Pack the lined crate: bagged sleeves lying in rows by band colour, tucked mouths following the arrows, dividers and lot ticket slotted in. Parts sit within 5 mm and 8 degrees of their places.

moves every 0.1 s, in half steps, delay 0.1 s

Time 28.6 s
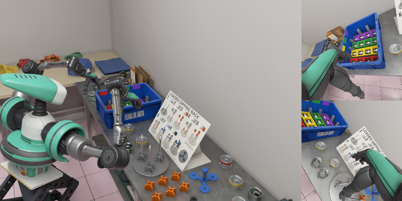C530 R479693555500600500558500581096t515488623i521606624m504606625r487607622l472604602e473701471 L418699623500600500442500419096t515512623i521394624m504394625r487393622l472396602e328674637

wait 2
Li501500500r500511501l500502501
Li502500500m501500500r500542494l502524507
Li502500500m502500500r502564467l506554496
Lr503552448l507561468
Lr502523455l504538454
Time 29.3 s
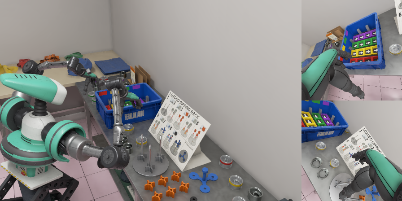C530 R479694555500600500558500581096t515488623i521606624m504606625r487607622l472604602e473701471 L418699623500600500442500419096t515512623i523395624m505394625r488436614l474422609e328674637

Li501500500r501503476l502512463
Ll500501486
Lr500500497l501500498
Lr500500498l501500498
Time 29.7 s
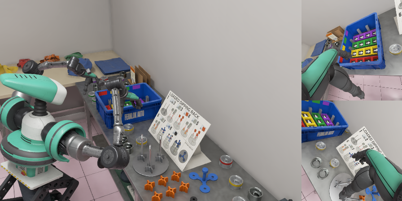C530 R479694555500600500558500581096t515488623i521606624m504606625r487607622l472604602e473701471 L418699623500600500442500419096t515512623i524395624m506394625r490460568l479461563e328674637

Ri501500500r500489501l500498501
Ri502500500m501500500r500458494l502476507
Rm502500500r502436467l506446496 Ll500500499
Rm502500500r503449447l507439468 Ll500500499
Ri501500500r502476456l504462454
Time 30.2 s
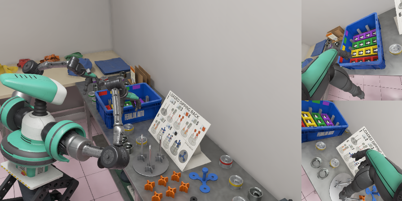C530 R479694555500600500558500581096t515488623i523605624m505606625r488551604l476564606e473701471 L418699623500600500442500419096t515512623i524395624m506394625r490460566l479461561e328674637

Rl502488463
Rl500500483
Rr500501495l501500494
Rr500500498
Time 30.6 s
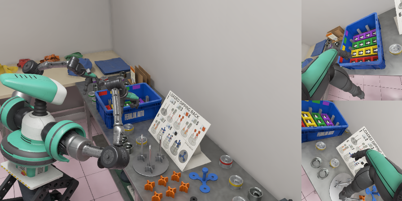C530 R479694555500600500558500581096t515488623i524605624m506606625r490539570l478539561e473701471 L418699623500600500442500419096t515512623i524395624m506394625r490460566l479461560e328674637

R500498502502498500500r500500498
R499498506504496501500r500500498
R496498507506494501500r500500498
R495496511508492502500
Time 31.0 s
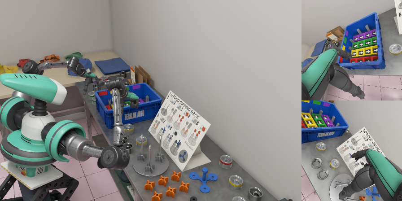C530 R479693556499600501557500582096t515488623i524605624m506606625r490540567l479539560e473701471 L418699623500600500442500419096t515512623i524395624m506394625r490460566l479461560e328674637

R494494517511490505500e497502495
R494494519513488505500e495502493
R491490521516488504500
R488488526518486504500
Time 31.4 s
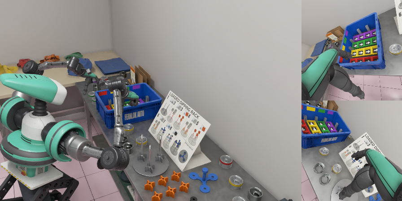C530 R478693559497600508551495586096t515488623i524605624m506606625r490540566l479539559e472702470 L418699623500600500442500419096t515512623i524395624m506394625r490460566l479461560e329674637

R487488530519484504500e503512503
R487484532523482505500e500510498
R487478532525480506500e502512500
R482474533527480506500e507512506
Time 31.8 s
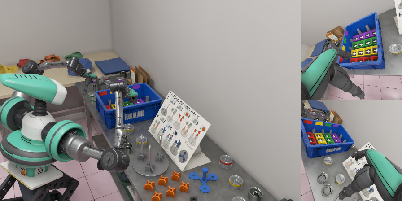C530 R475689566491597523540482590096t515488623i524605624m506606625r490540566l479539559e473704470 L418699623500600500442500419096t515512623i524395624m506394625r490460566l479461560e328674637

R481472537527480506500e506514508
R479466536529480507500e508508508
R479466536529482507500
R478462534530482505500
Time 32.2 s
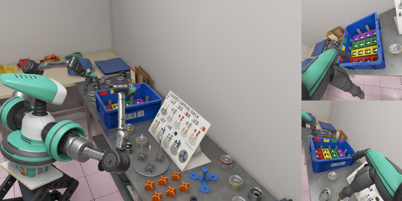C530 R471683574482590540528466590096t515488623i524605624m506606625r490540566l479539559e474706471 L418699623500600500442500419096t515512623i524395624m506394625r490460566l479461560e329674637

R476458531530484505500e506508510
R478456532530484505500e505504507
R481458530528486504500e505498507 Le498496498
R491480531514490503500e510498519 Le500498498
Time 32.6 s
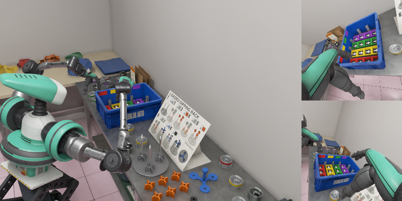C530 R467675581475581554520450584096t515488623i524605624m506606625r490540566l479539559e475708473 L418699623500600500442500419096t515512623i524395624m506394625r490460566l479461560e328674637

R508524537486498497500e521496542 Le500500498
R524562540459506491500e528488564 Le498500498
R530578540446512485500e530482575
R530568531445516481500e522472573 Le503506503
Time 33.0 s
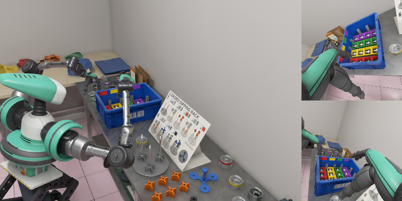C530 R468679587474584548518455588096t515488623i524605624m506606625r490540566l479539559e479707481 L418699623500600500442500419096t515512623i524395624m506394625r490460566l479461560e328673636

R528554519451518481500e512470562
R524540510457520480500e508470553 Le502506502
R523526505465520482500e504472544
R520518503471518483500e501472539
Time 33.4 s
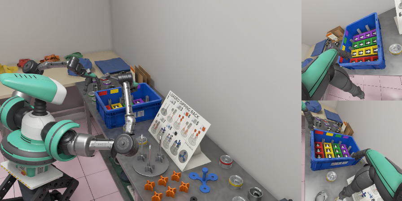C530 R475691591489598517525486596096t515488623i524605624m506606625r490540566l479539559e483701495 L418699623500600500442500419096t515512623i524395624m506394625r490460566l479461560e328674637

R515510499479514485500e500478529
R509504498486510489500e498484516
R504502499493504494500
hold
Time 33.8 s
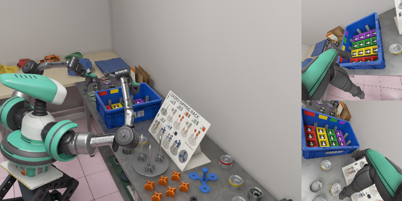C530 R479694590500600501535499594096t515488623i524605624m506606625r490540566l479539559e483696501 L418699623500600500442500419096t515512623i524395624m506394625r490460566l479461560e329675637

hold
R498498498500500500500
hold
R500500500 B501501499
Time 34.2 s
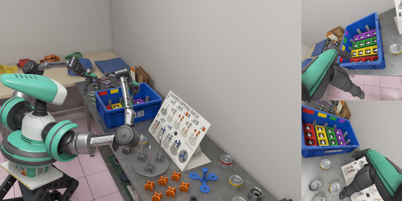C530 R479694590500600500535500594096t515488623i524605624m506606625r490540566l479539559e483696501 L418699623500600500442500419096t515512623i524395624m506394625r490460566l479461560e329674637

B504505495
B510511487
B516518479
B522524472
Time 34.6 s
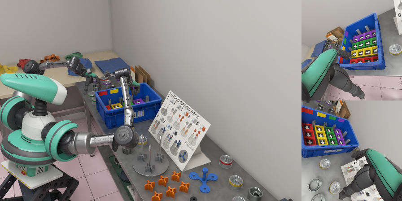C530 R480694590500600500536500593096t515488623i524605624m506606625r490540566l479539559e482696501 L419699624500600500441500420096t515512623i524395624m506394625r490460566l479461560e330674640

R499500506 B527529466
B531534460
B535538455
B538541452
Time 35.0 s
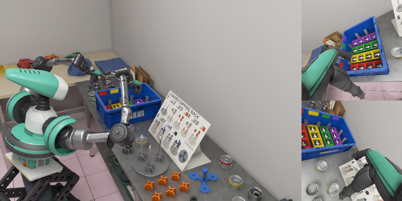C530 R482694594500600500547500589096t515488623i524605624m506606625r490540566l479539559e474696506 L427699635500600500432500427096t515512623i524395624m506394625r490460566l479461560e341674663

B540542450
B541543448
B541543448
L500498498 B540542449
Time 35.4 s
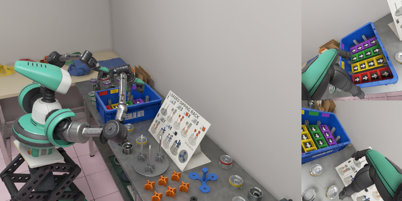C530 R487694599500600500559500581096t515488623i524605624m506606625r490540566l479539559e465696513 L438699648500600500422500438096t515512623i524395624m506394625r490460566l479461560e357674688

B538540452
B535538455
B531534460
B526529466
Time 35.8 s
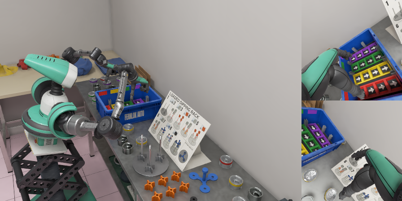C530 R492694603500600500570500572096t515488623i524605624m506606625r490540566l479539559e459696520 L450699658500600500414500449096t515512623i524395624m506394625r490460566l479461560e375674708

B521524472
B516518479
B510511487
hold
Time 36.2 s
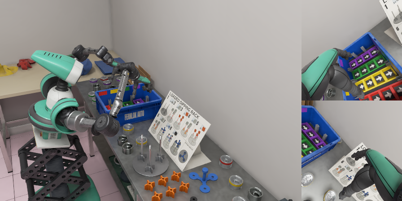C530 R495694605500600500575500567096t515488623i524605624m506606625r490540566l479539559e456696523 L457699662500600500411500455096t515512623i524395624m506394625r490460566l479461560e383674716

hold
hold
hold
hold
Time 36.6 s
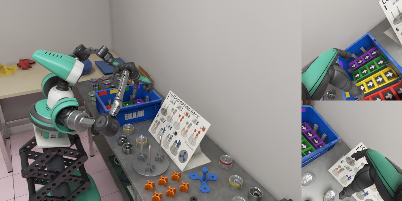C530 R495694604500600500575500566096t515488623i524605624m506606625r490540566l479539559e456696524 L457699662500600500410500456096t515512623i524395624m506394625r490460566l479461560e385674717

hold
hold
hold
L495504511t500497501i500506501m500503500
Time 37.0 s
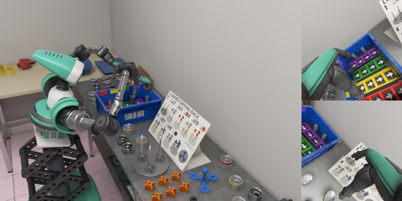C530 R495694604500600500575500566096t515488623i524605624m506606625r490540566l479539559e456696524 L457699662500600500410500456096t515512623i524395624m506394625r490460566l479461560e385674717

L490512526t500492501i500512501m500508500
L482522553500502500500t500488501i500513501m500512500
L474530576500504500500t500489500i500505500m500512500
L465540597500504500500t500496500i500503500m500505500
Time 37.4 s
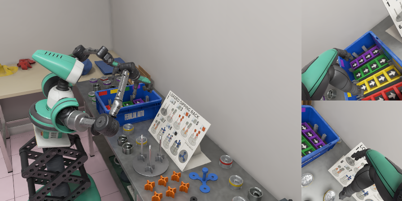C530 R495694604500600500575500566096t515488623i524605624m506606625r490540566l479539559e456696524 L455701668500600500410500456086t515505624i524406626m506401625r490460566l479461560e381677721

L461546606500504500500t500498500e413554556
L460548612500504500500t500498500m500501500e405556548
L460548612500504500500e403560539
L457548613500504500500e399558528
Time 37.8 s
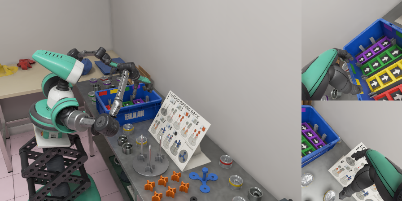C530 R495695604500600500575500566096t515488623i524605624m506606625r490540566l479539559e456696524 L448710689500600500409500459076t515499624i524409626m506407625r490460566l479461560e364689733

L456546613502506500500
L452546610502506500500
L452546610500506500500
L452546610500506500500
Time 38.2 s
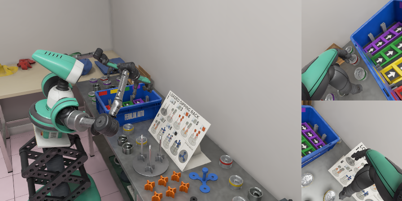C530 R495694604500600500575500566096t515488623i524605624m506606625r490540566l479539559e456696524 L439722716500600500407500463074t515497624i524409626m506408625r490460566l479461560e339704737

L454546612500506500500
L454546612502506500500
L454546611502506500500
L454546611
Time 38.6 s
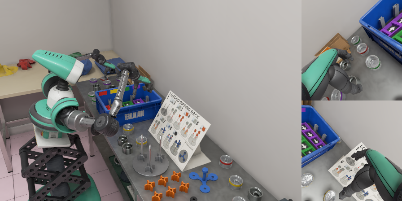C530 R495694604500600500575500566096t515488623i524605624m506606625r490540566l479539559e456696524 L431730736500600500406500467074t515497624i524409626m506408625r490460566l479461560e327709735

L456546611500502500500
L456548611500502500500
L456548609502504500500
L459546599
